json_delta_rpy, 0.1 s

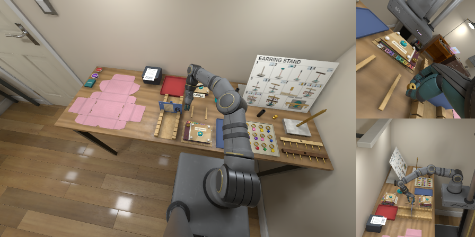R 470 183 54, -1 0 -100, -98 18 1, 13, tips 13 25 105, 17 52 106, 4 50 105. Base. Head 9 60. Camera 7 170 708, 50 8 -86, 16 -99 0

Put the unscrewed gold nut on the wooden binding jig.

{"arm": {"position": {"x": 1.9, "y": 0.0, "z": -9.0}, "rotation": {"roll": 0.0, "pitch": 0.0, "yaw": -0.3}, "grip": 0.00}}
